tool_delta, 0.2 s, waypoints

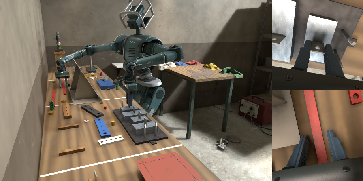R -588 476 1623, 17 88 -44, -93 0 -36, 36. L -35 419 1099, 0 100 0, -36 0 93, 25. Base. Camera 1344, 0 30 95, 100 -1 0

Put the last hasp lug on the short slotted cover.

R500500501500500500500 L500500501500500500475 B500500500
